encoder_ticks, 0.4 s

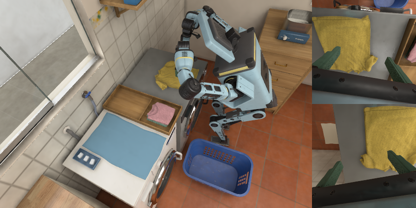R joints 144 32 -82 106 -69 103 -108, 452 -121 1042, 4 0 -100, -8 100 0, 110. L joints 155 33 -93 109 118 -93 56, 434 115 1043, 4 -2 -100, 34 94 0, 110. Torso joints 321. Base. Camera 244 1070 2023, 24 -53 -82, -95 -28 -10
3691,2414,1118,3250,1264,3219,823,110,3814,2426,986,3288,3393,987,2688,110,321,0,0,2048

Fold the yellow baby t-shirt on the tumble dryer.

3654,2401,1089,3187,1216,3204,784,89,3772,2342,1007,3306,3372,1022,2834,84,321,0,0,2048
